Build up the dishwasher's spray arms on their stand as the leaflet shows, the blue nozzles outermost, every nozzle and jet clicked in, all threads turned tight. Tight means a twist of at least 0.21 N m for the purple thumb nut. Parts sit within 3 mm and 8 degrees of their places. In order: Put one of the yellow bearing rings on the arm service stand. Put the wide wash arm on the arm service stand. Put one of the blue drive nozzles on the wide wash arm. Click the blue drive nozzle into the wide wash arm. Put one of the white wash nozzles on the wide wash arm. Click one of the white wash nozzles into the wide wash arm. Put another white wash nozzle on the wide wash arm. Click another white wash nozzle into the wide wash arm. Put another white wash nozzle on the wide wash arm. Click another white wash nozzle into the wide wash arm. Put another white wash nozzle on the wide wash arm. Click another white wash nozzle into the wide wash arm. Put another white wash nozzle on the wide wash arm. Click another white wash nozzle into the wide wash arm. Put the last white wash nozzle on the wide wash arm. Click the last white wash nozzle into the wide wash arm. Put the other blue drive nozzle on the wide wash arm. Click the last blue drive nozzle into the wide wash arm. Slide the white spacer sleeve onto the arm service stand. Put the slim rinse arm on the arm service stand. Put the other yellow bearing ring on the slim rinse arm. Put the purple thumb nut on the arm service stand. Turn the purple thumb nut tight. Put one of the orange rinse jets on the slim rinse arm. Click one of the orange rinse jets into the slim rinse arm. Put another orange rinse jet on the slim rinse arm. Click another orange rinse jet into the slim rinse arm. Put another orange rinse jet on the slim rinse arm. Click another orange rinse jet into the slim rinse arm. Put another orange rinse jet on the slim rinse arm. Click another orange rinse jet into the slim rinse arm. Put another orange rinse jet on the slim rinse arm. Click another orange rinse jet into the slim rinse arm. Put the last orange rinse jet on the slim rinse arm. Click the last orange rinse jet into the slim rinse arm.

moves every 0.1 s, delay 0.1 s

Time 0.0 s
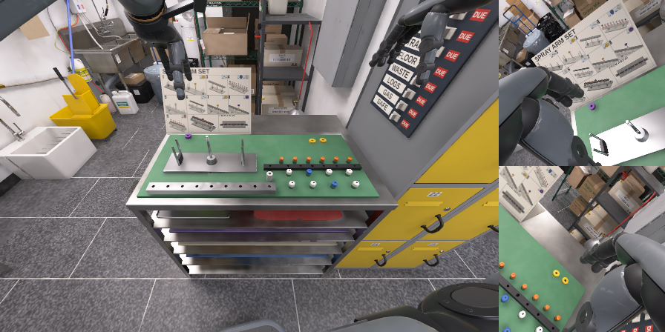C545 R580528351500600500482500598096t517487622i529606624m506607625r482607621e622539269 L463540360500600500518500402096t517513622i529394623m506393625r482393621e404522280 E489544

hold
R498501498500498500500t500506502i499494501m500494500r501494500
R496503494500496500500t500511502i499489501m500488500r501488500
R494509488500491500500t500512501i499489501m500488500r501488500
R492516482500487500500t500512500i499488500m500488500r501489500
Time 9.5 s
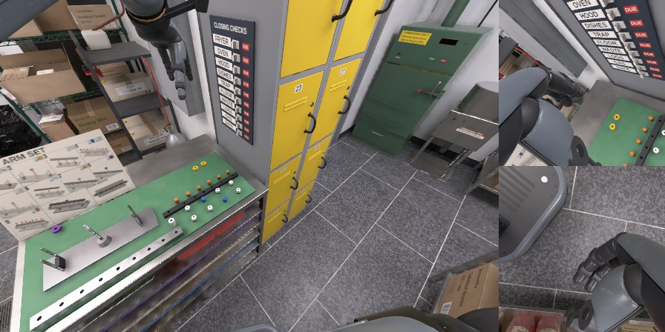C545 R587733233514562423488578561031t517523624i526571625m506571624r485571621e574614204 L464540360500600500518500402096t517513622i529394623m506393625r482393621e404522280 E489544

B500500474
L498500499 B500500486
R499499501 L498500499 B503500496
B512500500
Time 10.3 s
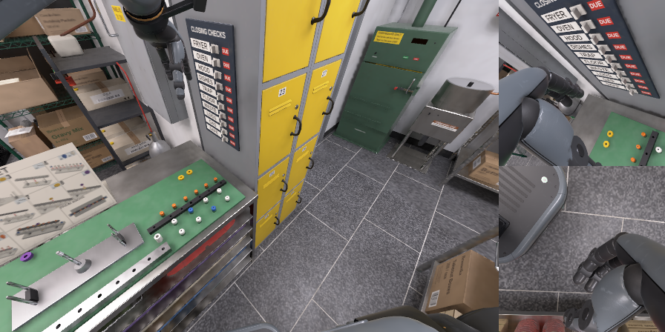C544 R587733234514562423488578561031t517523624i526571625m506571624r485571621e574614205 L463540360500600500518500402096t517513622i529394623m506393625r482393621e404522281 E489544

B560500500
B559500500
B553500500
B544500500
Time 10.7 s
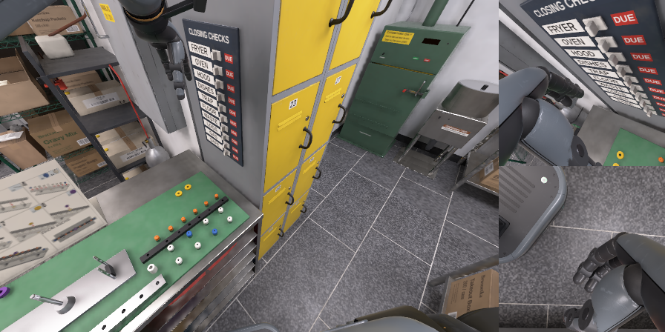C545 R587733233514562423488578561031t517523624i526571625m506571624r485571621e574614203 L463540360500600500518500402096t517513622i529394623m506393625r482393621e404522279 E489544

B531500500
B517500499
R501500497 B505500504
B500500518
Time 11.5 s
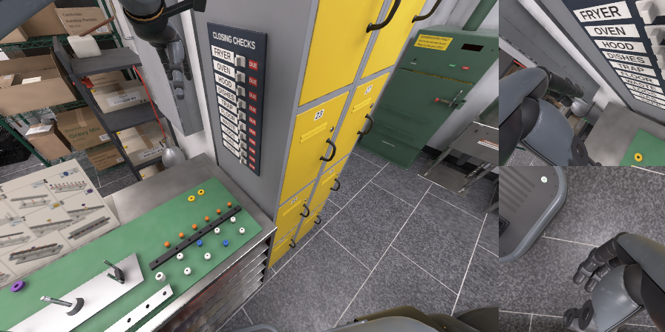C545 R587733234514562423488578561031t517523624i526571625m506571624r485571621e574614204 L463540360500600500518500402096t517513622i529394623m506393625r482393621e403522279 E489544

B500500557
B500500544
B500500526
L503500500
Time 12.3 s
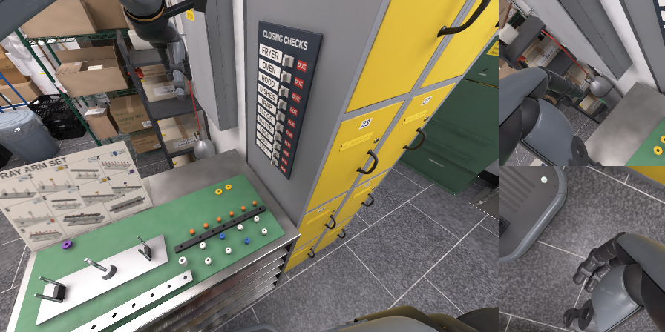C545 R587733233514562423488578561031t517523624i526571625m506571624r485571621e574614204 L463540360500600500518500402096t517513622i529394623m506393625r482393621e404522279 E489544

hold
L499500499
hold
hold
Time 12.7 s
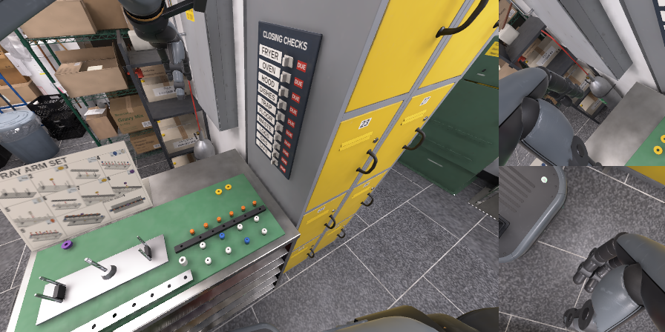C545 R587733234514562423488578561031t517523624i526571625m506571624r485571621e574614204 L463540360500600500518500402096t517513622i529394623m506393625r482393621e404522280 E489544

hold
E505502
E526508
E558518
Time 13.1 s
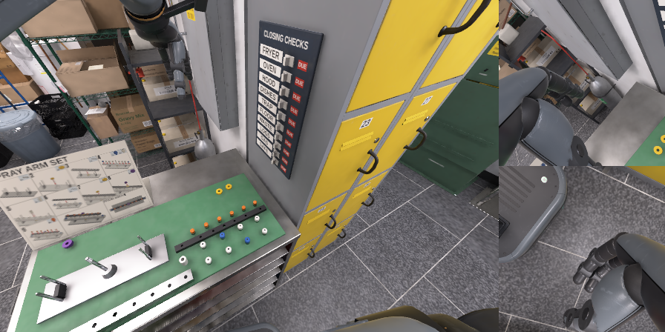C545 R587733231512562423490578561031t517523624i526571625m506571624r485571621e573613202 L467540361500600500515500401096t517513622i529394623m506393625r482393621e405522283 E491545

E591528
E613536
E618537
E605533
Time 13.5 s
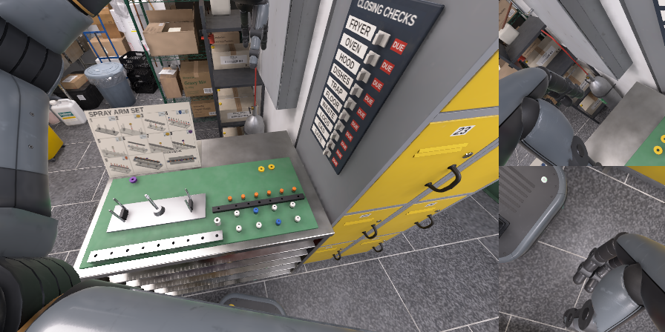C553 R581730197479562425517578560031t517523624i526571625m506571624r485571621e556610176 L526537366500600500472500404096t517513622i529394623m506393625r482393621e437519320 E516553

E575524
hold
hold
hold
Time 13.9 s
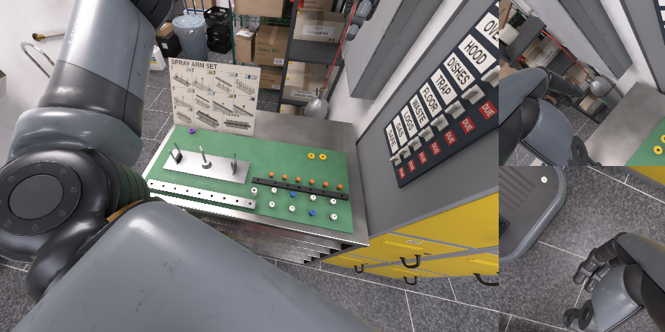C557 R571728179460562432531578554031t517523624i526571625m506571624r485571621e541609166 L560535356500600500449500414096t517513622i529394623m506393625r482393621e462518334 E530557

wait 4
Lm500501500
Lm500515500r501508501
Lm500547486r503537497
Li500501500m500555466r505562472
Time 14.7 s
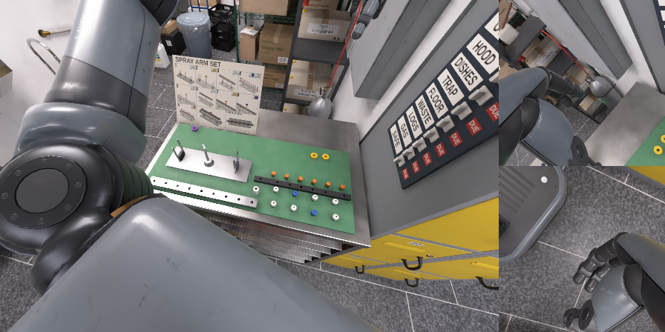C558 R570728179460562433532578554031t517523624i526571625m506571624r485571621e541609165 L560535356500600500448500414096t517513622i529394623m506403625r483399622e463518335 E531557

Lm500542454r504554453
Lm500518465r501527452
hold
Lr500500491
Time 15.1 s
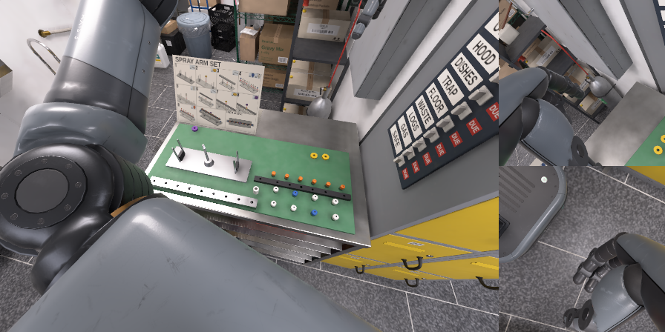C558 R570728179460562433532578554031t517523624i526571625m506571624r485571621e541609165 L560535356500600500448500414071t517513622i529395624m506456578r487460573e463518335 E531557

Lr500500497
hold
L502501499500500499500
L505502497499501497500
L508503495498502496500
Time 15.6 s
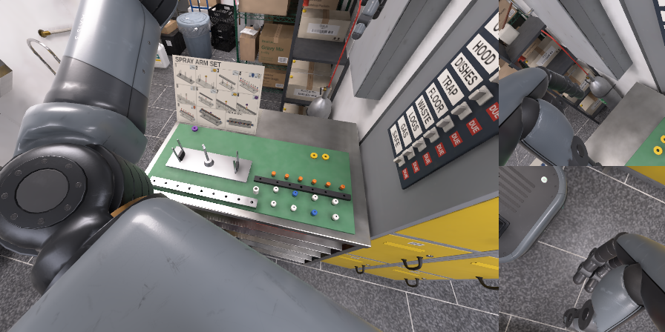C558 R570728179460562433532578554031t517523624i526571625m506571624r485571621e541609165 L561536356501600499448500414071t517513622i529395624m506456575r487460567e463518335 E531557

L511504493497503494500e497500500
L514505490496503492500e496501500
L516505488494503490500e496504501
L518505485493504488500e496505502
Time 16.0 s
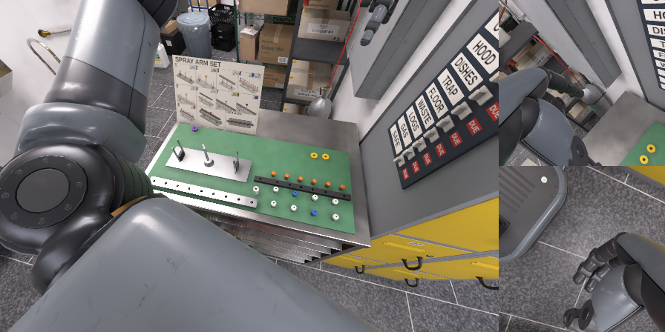C558 R570728179460562433532578554031t517523624i526571625m506571624r485571621e541609165 L567537352511599494445501417071t517513622i529395624m506456575r487460567e462519335 E531557

L520504483491504486500e495505502
L522504480489504484500e495506502
L523503477487503483500e494507502
L523500474485503481500e494509503
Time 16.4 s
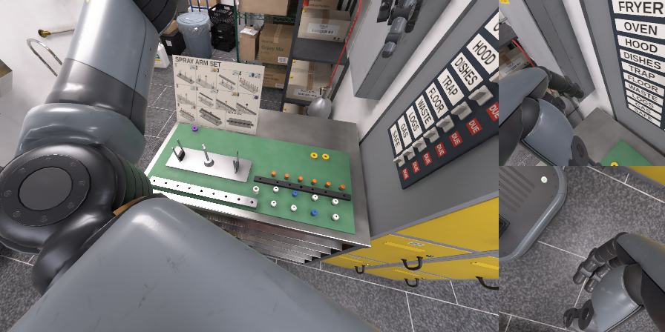C558 R570728179460562433532578554031t517523624i526571625m506571624r485571621e541609165 L576539343531593479440501420071t517513622i529395624m506456575r487460567e460521336 E531557

L522497473483503480500e494509503
L521493472480502479500e493508502
L518489473477501478500e492509502
L516485475474499477500e492510502
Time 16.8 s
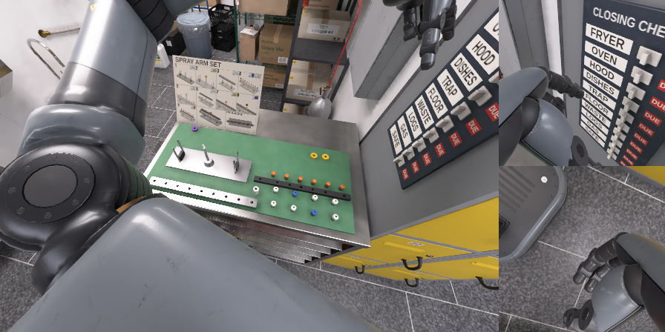C558 R570728179460562433532578554031t517523624i526571625m506571624r485571621e541609165 L586536331554571455438498422071t517513622i529395624m506456575r487460567e458525337 E531557

L513482479472498477500e492511502
L509479485469497476500e491511502
L505476492467495476500e491512502
L501476500465493476500e490513502
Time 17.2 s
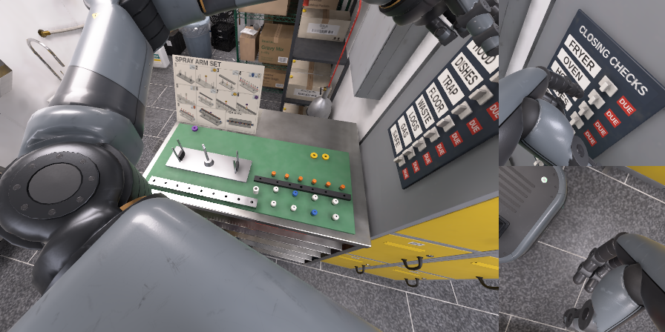C558 R570728179460562433532578554031t517523624i526571625m506571624r485571621e541609165 L592526322573525436438485423071t517513622i529395624m506456575r487460567e454529338 E531557

L497476507461492476500e491515502
L494475515452491476500e494516502
L492473523440491477500e500516502
L492476529433494477500e502518503
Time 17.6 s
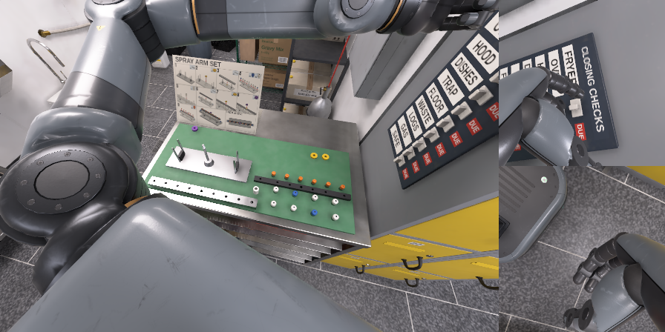C558 R570728179460562433532578554031t517523624i526571625m506571624r485571621e541609165 L591513327578460452438458434071t517513622i529395624m506456575r487460567e452534338 E531557

L493485533431497479500e506517503
L494493535432499480500e509515502
L495504535434500480500e508513502
L495514534435499480500e508512502
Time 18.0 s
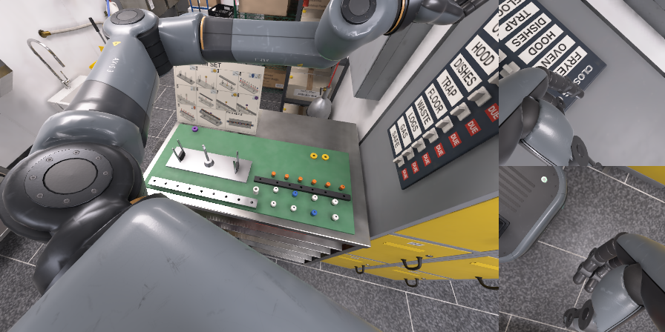C558 R570729179460562433532578554031t517523624i526571625m506571624r485571621e541609165 L587506344560423521423437490071t517513622i529395624m506456575r487460567e455541339 E531557

L495522530436498481500e508510501
L495531525438496481500e509511501
L495537521440494481500e508513500
L495541515442493481500e507512500
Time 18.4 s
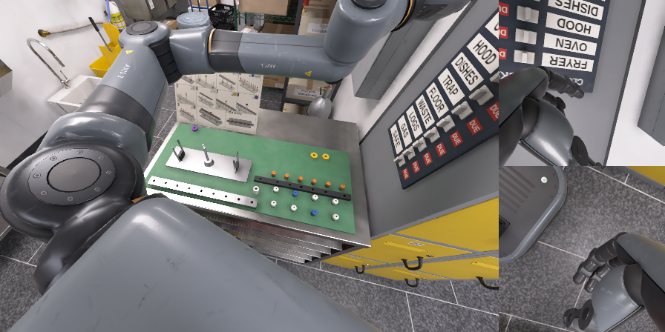C558 R570728179460562433532578554031t517523624i526571625m506571624r485571621e541609165 L584518359540461583409475532071t517513622i529395624m506456575r487460567e458546340 E531557

L495545509445491482500e508510500
L495545504448489483500e508509500
L493545501451486484500e506511499
L491545499454484486500e505510499
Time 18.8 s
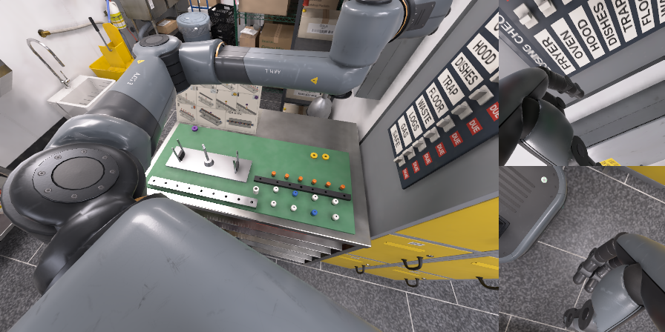C558 R570728179460562433532578554031t517523624i526571625m506571624r485571621e541608165 L582540363525529592404523518071t517513622i529395624m506456575r487460567e461550339 E531557

L489542499457482488500e504508499
L486542499460480490500e502509499
L484538499464479491500e500507499
L483536499468478493500e498507499
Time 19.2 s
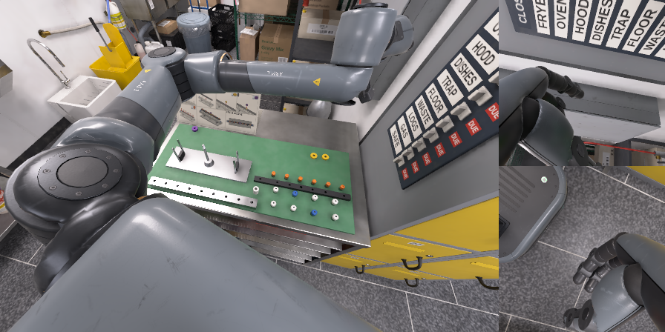C558 R570729179460562433532578554031t517523624i526571625m506571624r485571621e541609166 L576561361512577563411537472071t517513622i529395624m506456575r487460567e461555339 E531557

L482532499471478495500e498504500
L482529498475479496500e497503500
L483525497478480497500e498505499
L485521496481482499500e499504499
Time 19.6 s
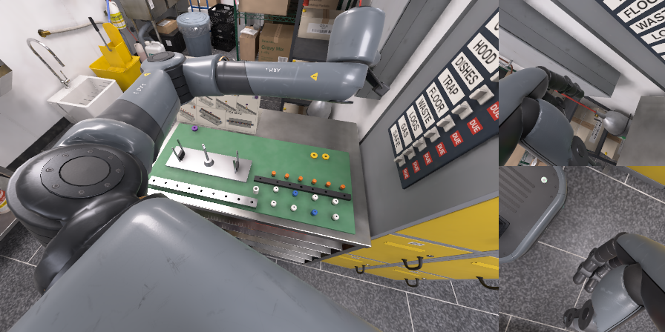C558 R570728179460562433532578554031t517523624i526571625m506571624r485571621e541608165 L568575359504596528430523433071t517513622i529395624m506456575r487460567e460557339 E531557

L486519496485484500500e499502500
L488516497488486500500e498502500
L491512497490489500500e499504499
L493509497492491500500e499503499
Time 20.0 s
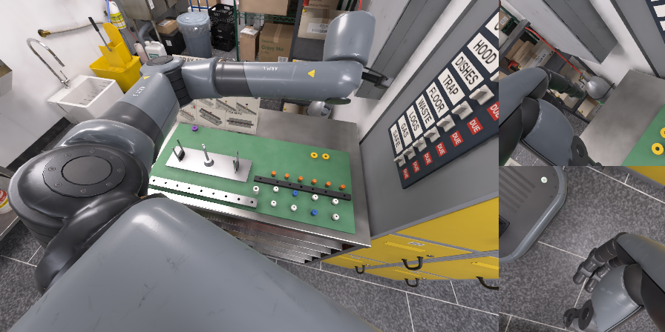C558 R570728179460562433532578554031t517523624i526571625m506571624r485571621e541608165 L562583357501600507447506415071t517513622i529395624m506456575r487460567e459558338 E531557

L495506498495494500500e499500500
L497503499497497500500
hold
hold
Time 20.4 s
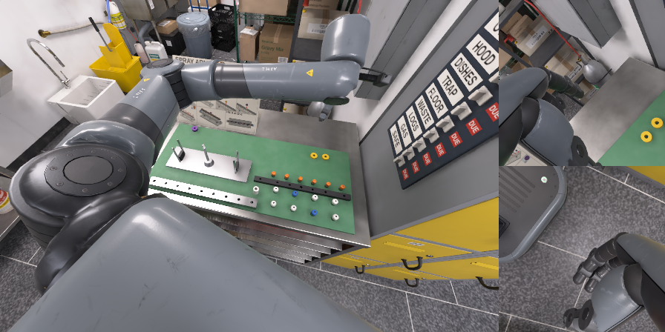C558 R570728179460562433532578554031t517523624i526571625m506571624r485571621e541609165 L560586356500600500454500411071t517513622i529395624m506456575r487460567e459559338 E531557

hold
L501507502t500495502i499510502
L503517503t500489502i499516500
L505531505i499515498
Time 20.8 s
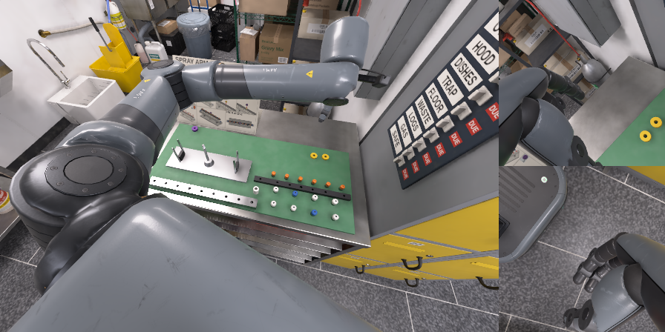C558 R570728179460562433532578554031t517523624i526571625m506571624r485571621e541609165 L561589357500600500454500411061t517508623i528405625m506456575r487460567e459560338 E531557

L507542508t500490500i499511491
L508548509t500491496i499511486
L509551509501500500500t500489491i499511488e506518495
L509553509t500488485i500506493e508516495
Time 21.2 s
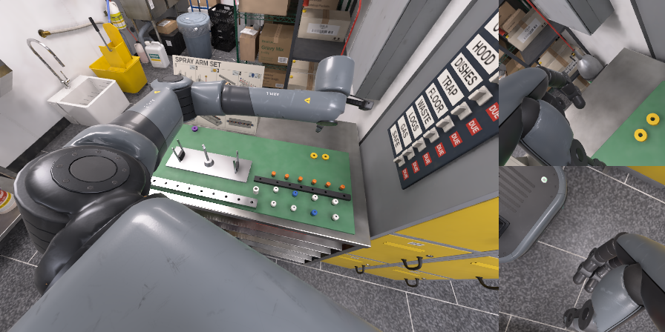C558 R570728179460562433532578554031t517523624i526571625m506571624r485571621e541609165 L564609360500600500454500411038t517494620i527422611m506456575r487460567e461568336 E531557

L509552510t500489487i500503498
L509552509t500493495
L509552509t500497503i499508498m500500498r500500498
L509553509t500497499i500502500m500500499r500500499
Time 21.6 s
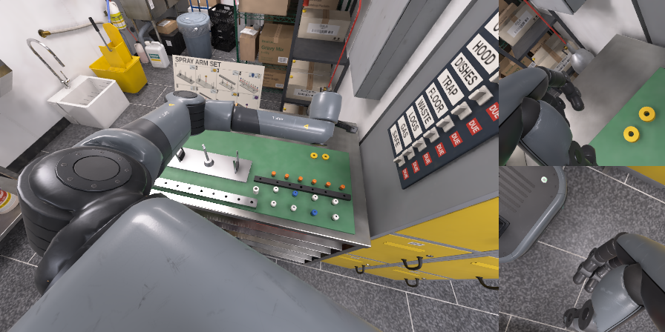C558 R570728179460562433532578554031t517523624i526571625m506571624r485571621e541609165 L568631364500600500454500411025t517483610i526426609m506456575r487460567e466576333 E531557

L509552510t501494496i500503498m500500499r500500499e516518489
L509549509501500500500t501487493i499508497m500500497r500500497e519515489
L508545508t501482494i499515494e519514488
L506534506t499504501i500496502m500500501r500500502
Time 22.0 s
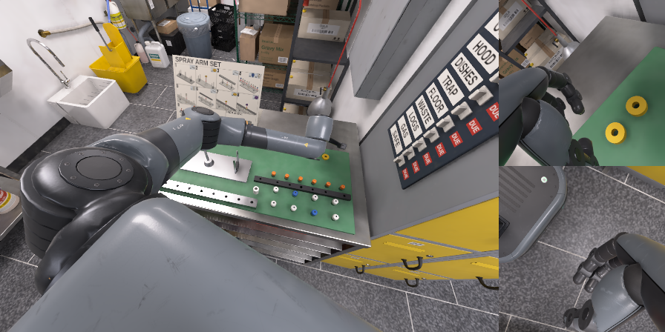C558 R570728179460562433532578554031t517523624i526571625m506571624r485571621e541609165 L572653368499600500454500411008t518471605i526436605m506456572r487460564e474583327 E531557

L504523504m500500503r500500503
L502511502
L500503501
Lt500502500
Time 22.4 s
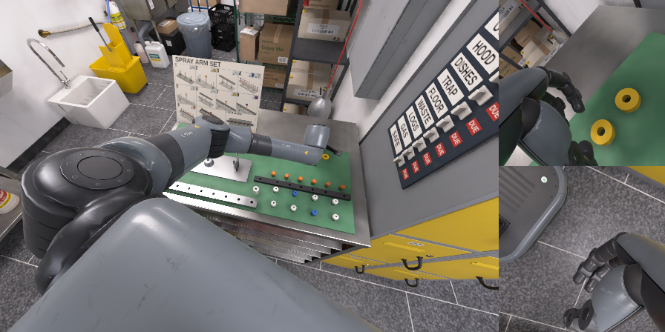C558 R570728179460562433532578554031t517523624i526571625m506571624r485571621e541609165 L573659369499600501454500411022t517480608i526427609m506456575r487460567e477586325 E531557

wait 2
L501500499
L502501498
L503502497
L503503497
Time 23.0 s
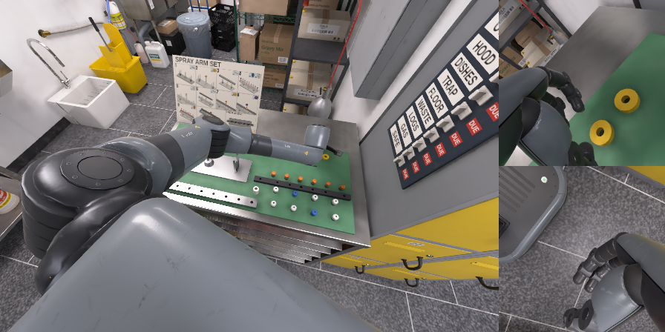C558 R570728179460562433532578554031t517523624i526571625m506571624r485571621e541609165 L574659369500600501454500411023t517481608i526427609m506456575r487460567e478586325 E531557

L503503498
L502504498
L501504498
L501505499
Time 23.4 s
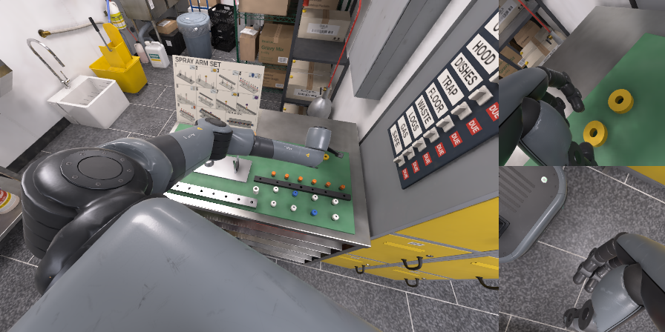C558 R570728179460562433532578554031t517523624i526571625m506571624r485571621e541609165 L575661368500600501454500411023t517481608i526427609m506456575r487460567e479587324 E531557

L501505500
L500505500
L499505500
L500505500
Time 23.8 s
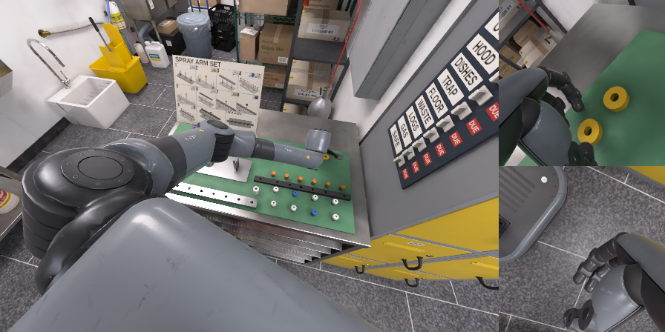C558 R570728179460562433532578554031t517523624i526571625m506571624r485571621e541609165 L575663368499600501454500411023t517481608i526427609m506456575r487460567e480588323 E531557

L500505500
L500505500
L500505500
L500505500
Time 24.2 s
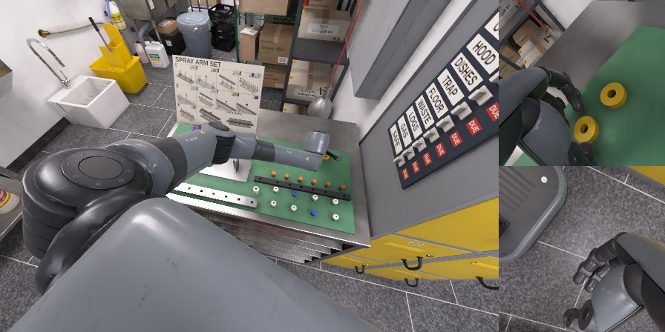C558 R570728179460562433532578554031t517523624i526571625m506571624r485571621e541609165 L575665368499600501454500411023t517481608i526427609m506456575r487460567e481589322 E531557

L500505500
L500500500
Li500499501
L500500500
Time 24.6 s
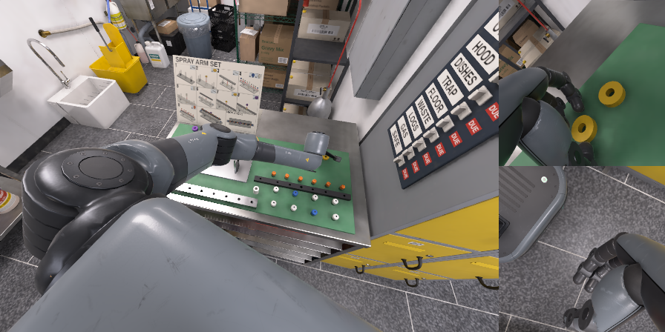C558 R570728179460562433532578554031t517523624i526571625m506571624r485571621e541609166 L576666368500600501454500411023t517481607i526427609m506456575r487460567e481589322 E531557

hold
hold
hold
Lt500496500i499504500
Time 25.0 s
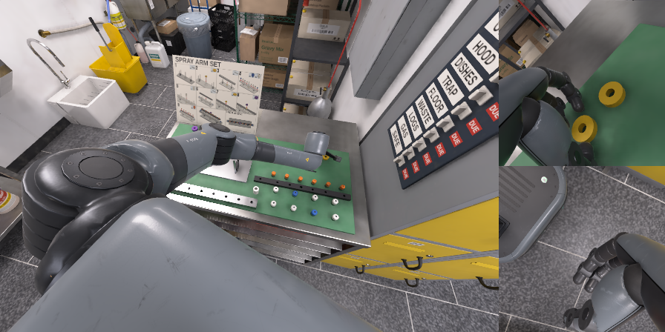C558 R570728179460562433532578554031t517523624i526571625m506571624r485571621e541609165 L575666368500600501454501411023t517481607i526426609m506456575r487460567e481589322 E531557

Lt500495500i499505500
Li499505500
Li499505500
Li499505500
